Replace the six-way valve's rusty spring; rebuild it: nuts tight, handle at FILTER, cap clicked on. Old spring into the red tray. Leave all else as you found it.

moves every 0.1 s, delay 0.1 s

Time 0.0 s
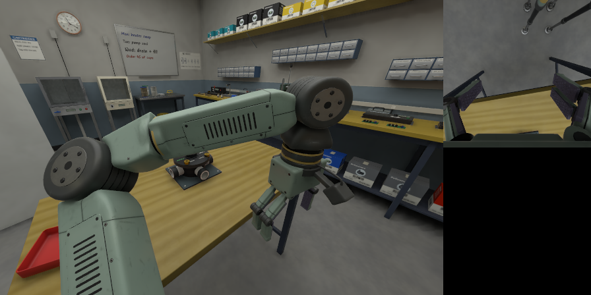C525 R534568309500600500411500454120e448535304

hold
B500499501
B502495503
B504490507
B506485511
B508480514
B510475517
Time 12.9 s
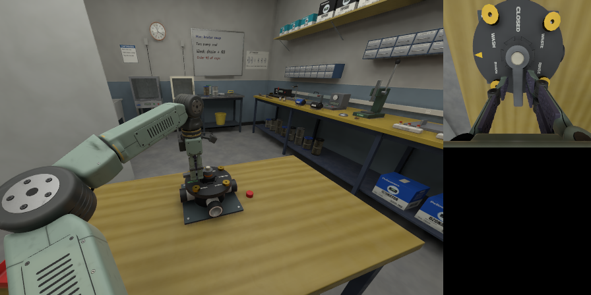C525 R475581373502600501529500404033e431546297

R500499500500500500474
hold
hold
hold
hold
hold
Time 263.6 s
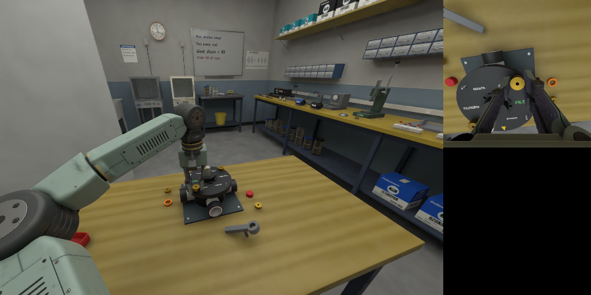C525 R477586358500600500400500495023e423553292

R500501501500522500500
R500501501500509500500
hold
hold
R500501501500494500511
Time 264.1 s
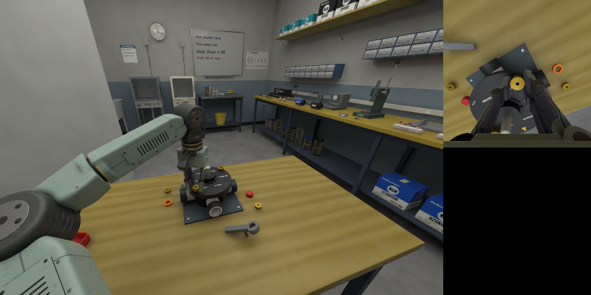C525 R477586358500600500403500523023e423554292

R500501501500485500500
R500501501500468500500
R500499500501452500500
R500499499500443500500
R500499500500441500500e505478489
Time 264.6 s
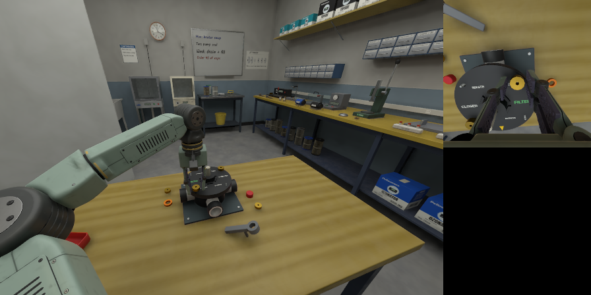C525 R477586358500600500404500472035e423551291

R500500501500442500500
R500499500500442500500e502492496
R500500500500442500500e498504501
R500501500500442500500e499503501
R500500500500442500500e499501500
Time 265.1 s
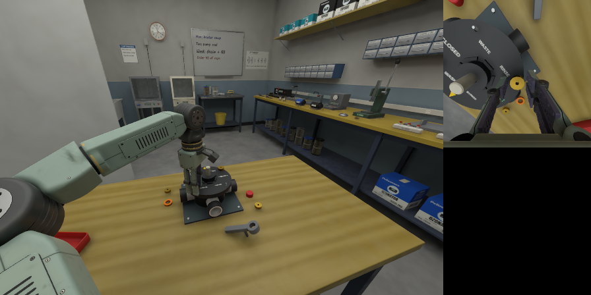C525 R477586358500600500475500403035e425544288

R499499500500441500500e500498498
R499500500500441500500e500500500
R499500500500440500500e500498498
R501500500500442500500e499503501
R500500500500441500500e500499499
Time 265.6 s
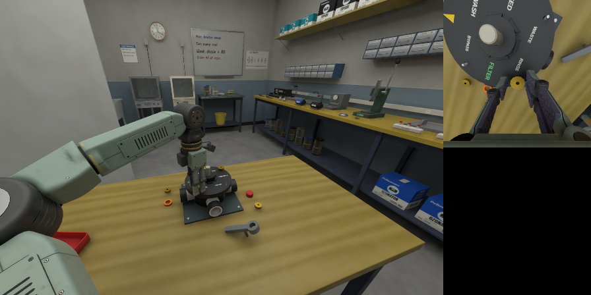C525 R477586358500600500571500430035e425544287

R500500500500441500500e500502502
R500499499500441501500e501496498
R501500499500441500500e500500500
R500500500500441500500e500499500
R500500500500441500500e499503501
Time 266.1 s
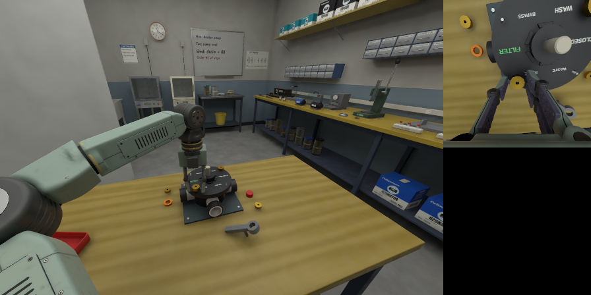C525 R477586358500600500599500515035e425544287

R500500500500441500500e501499500
R500500500500442500500e500500500
R500500500500441500500e499502501
R500500500500440500500e500501501
R500500500500443500500e502495498
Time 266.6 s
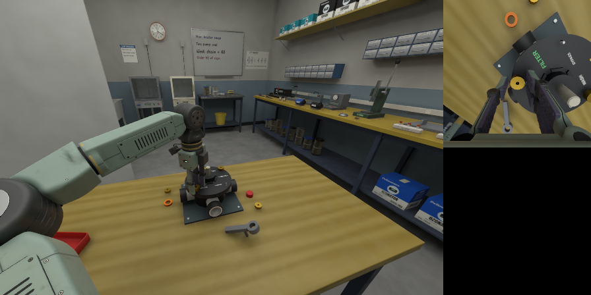C525 R477586358500600500527500596035e424544287

R500499500500450500500e501499500
R500500500500463500484
R500501500500483500500
R500500500500505500500
R501499500500530500500e496514507
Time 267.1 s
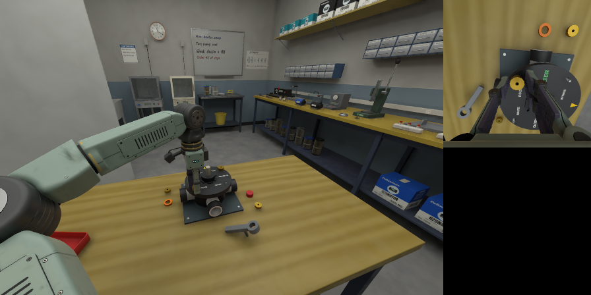C525 R477586358500600500466500594027e425543287

R501500500500548500500
R500500500500557500500
R500500499500559500494
R500500499500559500500e498511505
R500500499499559500500e500505503
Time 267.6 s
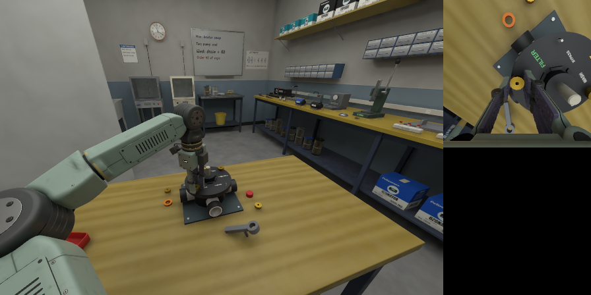C525 R477586358500600501550500586024e423551290

R500500500499559500500e500505503
R499500500500559500500e500500500
R499500500500559500500e500500500
R499500500500559500500e501497499
R499500500500559500500
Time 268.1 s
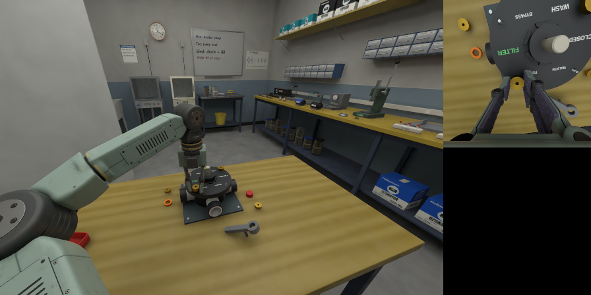C525 R477586358500600500600500500024e423553291

R500500500500558500500e500498499
R500500500500558500500
R500500500500559500500e501495498
R499500500500559500500
R499500500500558500500e500498499
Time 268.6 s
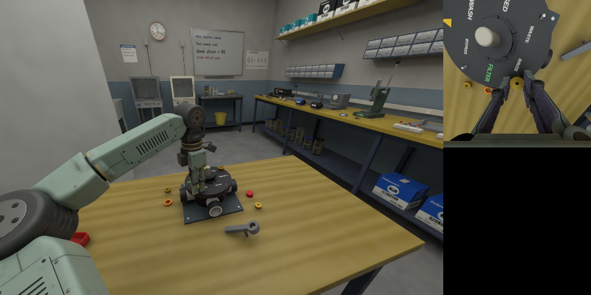C525 R477586358500600500550500414024e423553292

R500500500500558500500e500499500
R500500500500558500500e501496499
R500500500500559500500e501499500
R500500500500560500500e500502501
R500500500500560500500e500500500
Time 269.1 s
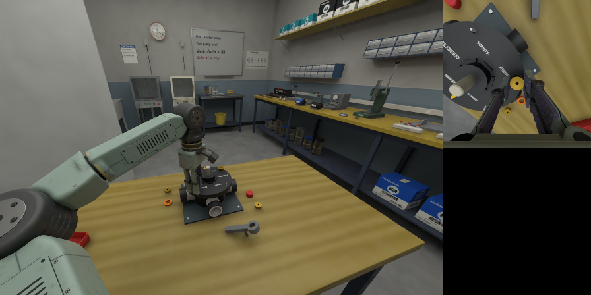C525 R477586358500600500453500412024e423552291

R500500500500560500500e500501501
R500500500500558500500e500498499
R500500500500557500500
R500500500500550500500
R500500500500539500500e499504501
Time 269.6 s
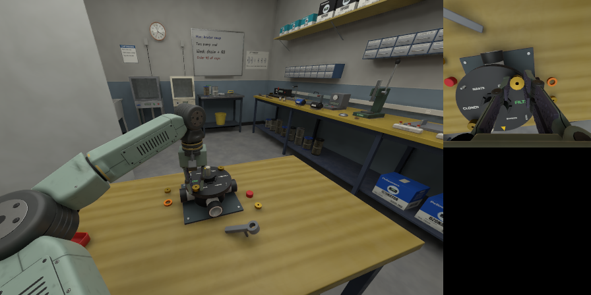C525 R477586358500600500400500495024e423554292

R500500500500522500500
R500499500500509500500
hold
hold
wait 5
R500498500500494500511
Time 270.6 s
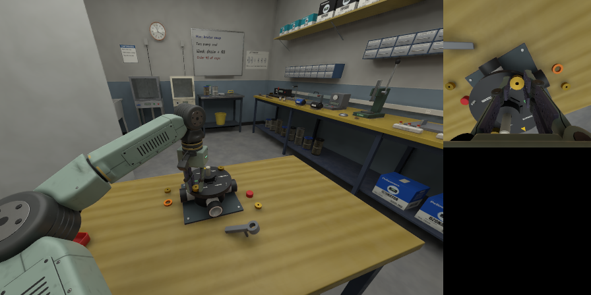C525 R477586358500600500403500523024e423555292

R500498500500486500500
R500498500500469500500
R500500500500452500500e502482491
R500501500500443500500
R500500500500442500500
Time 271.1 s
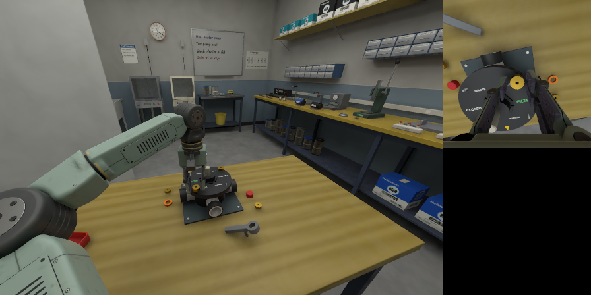C525 R477586358500600500402500482035e424550291

R500500500500442500500
R500500500501440500500e502492495
R500500500501442500500e499503500
R500500500500442499500e499503501
R499500501500441500500e500501501
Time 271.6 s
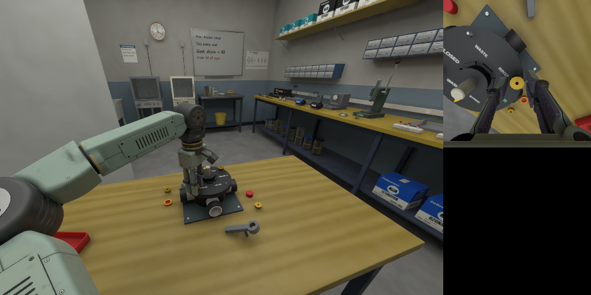C525 R477586358500600500465500406035e425544287

R499500500500441500500e500498499
R500500500500441500500e500500500
R500500500500442500500e500498499
R500500500500442500500e499503501
R500500499500441500500e500498499
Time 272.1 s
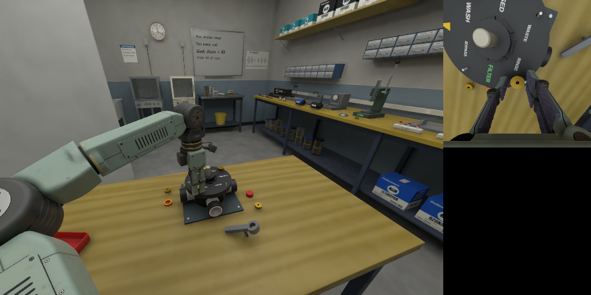C525 R477586359500600500563500423035e425544287

R500500499500441500500e499502500
R500500500500441500500e501496498
R500500500500441500500e500501501
R500500500500441500500e500500500
R501500500500441500500e500503502
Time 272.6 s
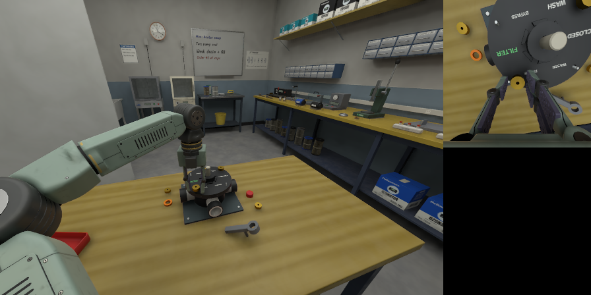C525 R477586358500600500599500515035e425544287

R500500500500440500500e501498499
R500500500500442500500e500500500
R500500499500442500500e501497499
R501500500500441500500e500500501
R500500500500442500500
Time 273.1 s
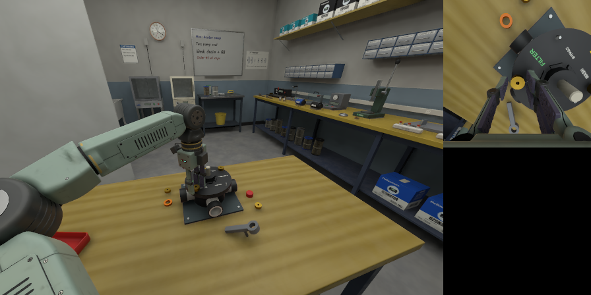C525 R477586358500600500537500593035e425544287

R500500500500450500500e501497499
R500500500500462500484e500502501
R500500500500483500500
R500500500500505500500
R500499500500530500500
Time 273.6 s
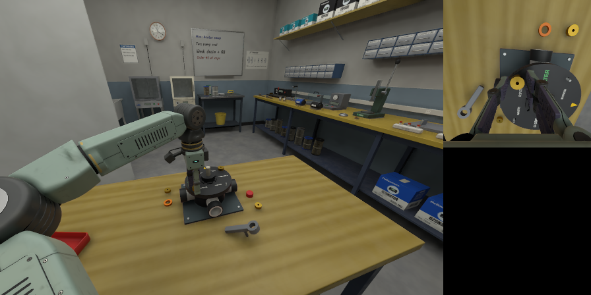C525 R477586358500600500465500594030e425543287

R500500500500548500500e496520510
R499500500500557500500
R499500500500558500493
R500500500500559500500e498510505
R500500500500559500500e500504503
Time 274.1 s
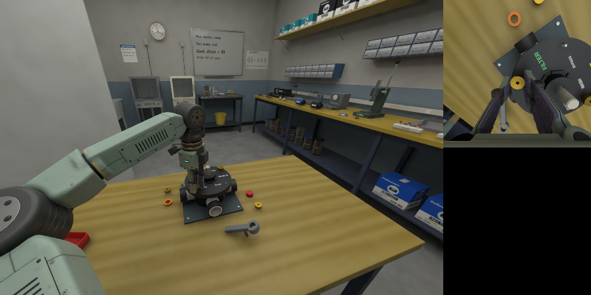C525 R477586358500600500541500591024e423551291

R500500500500559500500e500504503
R500500500500559500500e500501501
R500500500500558500500e500501501
R500500500500559500500e501497499
R500500500500559500500
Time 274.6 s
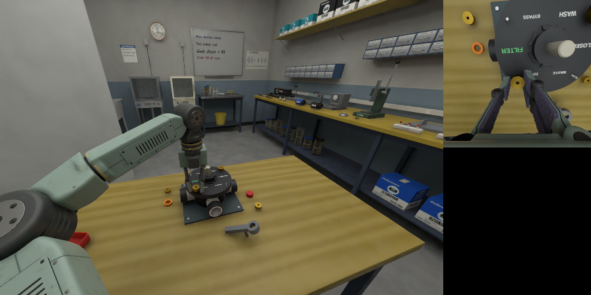C525 R477586358500600500598500522024e423553291

R500500500500559500500e501498500
R500500500500559500500
R500500500500558500500e501495499
R500500500500559500500
R500500500500558500500e501498500
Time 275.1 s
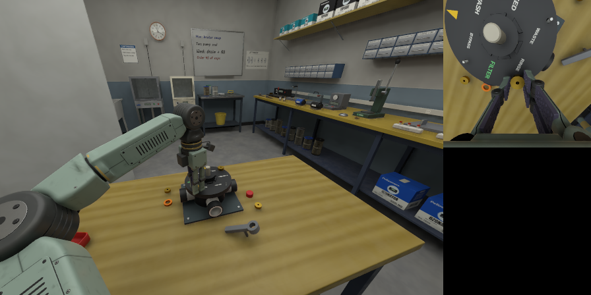C525 R477586358500600500567500426024e423553292

R500500500500560500500e501500501
R500500499500558500500e501497499
R500500499500558500500e500499500
R500500499500558500500e500502501
R500500499500558500500e500500500
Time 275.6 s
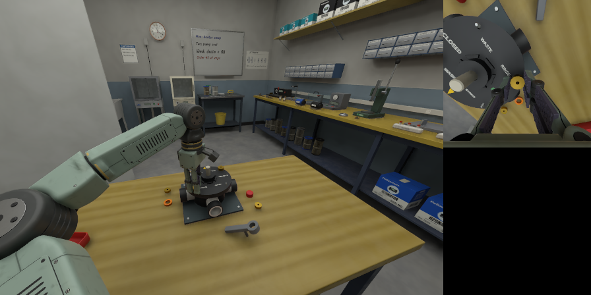C525 R477586359500600500461500408024e423553291

R500500499500559500500e500501500
R500500499500559500500e500498499
R500500499500557500500
R500500499500550500500
R500500499500538500500e499503501
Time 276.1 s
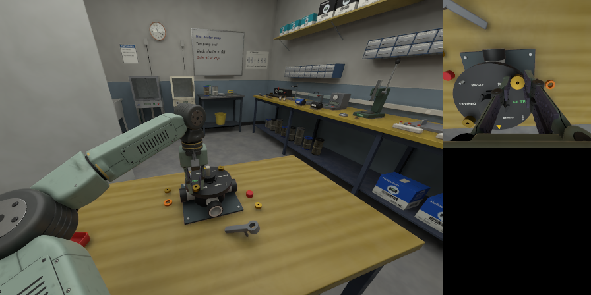C525 R477586358500600500401500487024e423553292

R499500499500523500500
hold
hold
hold
R500500500500494500511
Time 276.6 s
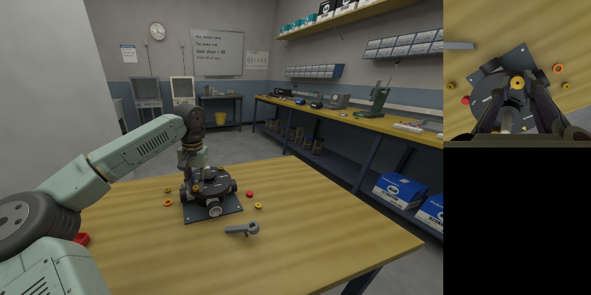C525 R477586358500600500403500523024e423555292

R500500500500485500500
R500500500500468500500
R500500500500452500500e502483491
R499499500500443500500
R500499500500441500500
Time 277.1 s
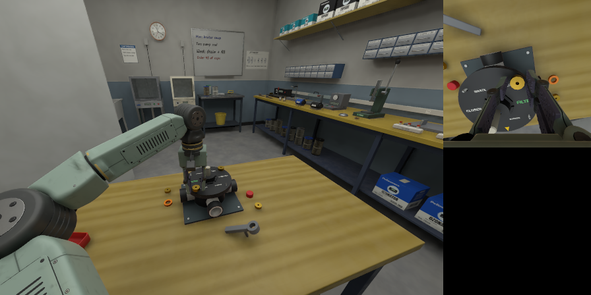C525 R477586358500600500402500482035e423551290

R500500501500441500500
R500500501500442500500e501493496
R499500500500442500500e500497498
R500500500500442500500e499501499
R500500500500441500500e499503500
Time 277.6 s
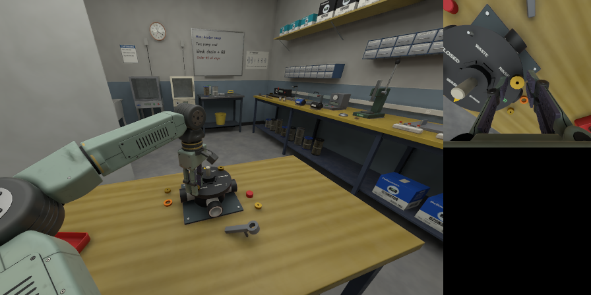C525 R477586358500600500465500406035e425544288

R500500500501441500500e499502500
R500500500500441500500e499501500
R500500500500442500500e500498499
R500500500500441500500e499503501
R499500500500441500500e500499499
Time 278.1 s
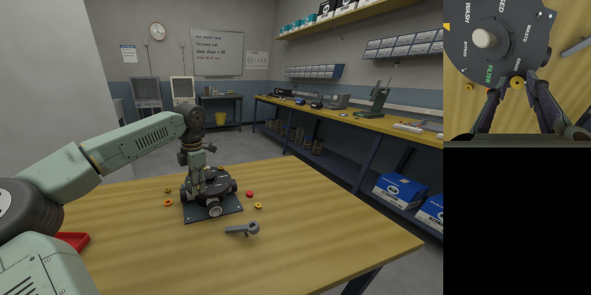C525 R477586359500600500563500423035e425544287

R500500500500441500500e499502500
R500500499500441500500e501497498
R501500499500442500500e500501500
R500500500500442500500e500500500
R500500500500441500500e499503502
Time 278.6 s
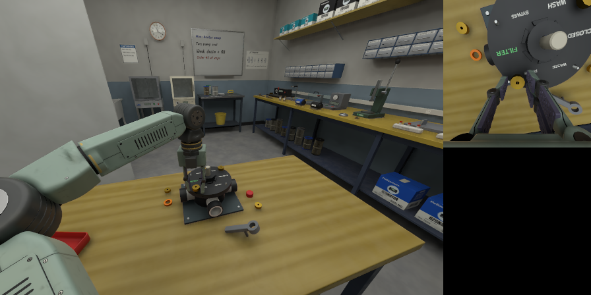C525 R477586358500600500599500515035e425544287

R500500500500440500500e501498500
R500500500500441500500e500500500
R500500500500442500500e501497499
R500500500500442500500e500500500
R500500500500442500500
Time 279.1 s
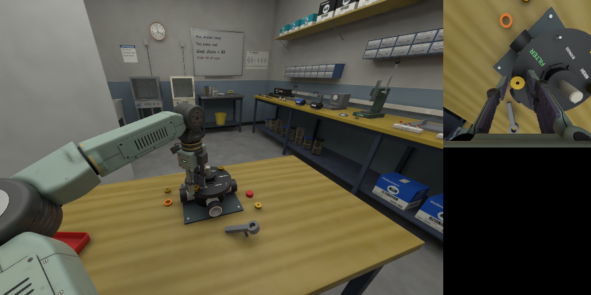C525 R477586358500600500537500593035e424544287

R501500500500450500500e501498499
R500500500500462500484e499503502
R500500500500484500500
R500500500500505500500
R500500500500530500500
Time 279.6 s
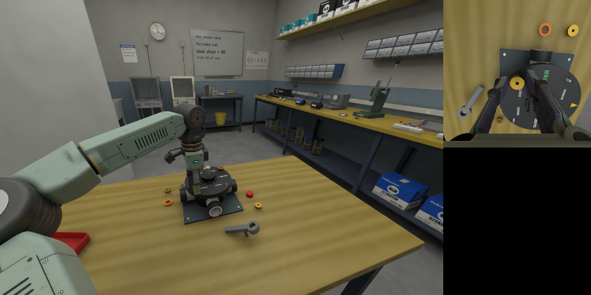C525 R477586358500600500465500594031e425544287

R500500500500548500500
R500500500500557500500e496522511
R500500500500559500494
R500500500499558500500e499512506
R500500500499558500500e500504502
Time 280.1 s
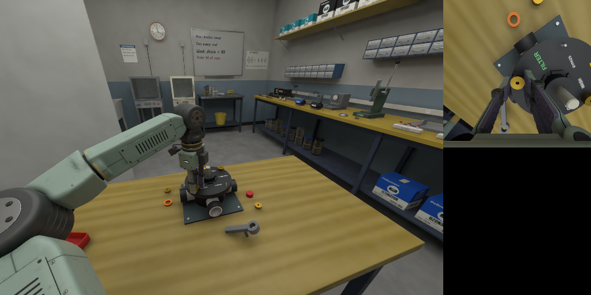C525 R477586358500600500541500591024e423552291

R500500500500558500500e500498499
R500500500500559500500e500499499
R500500500500558500500e500502501
R500500500500559500500e500500500
R500500500500560500500e500500500
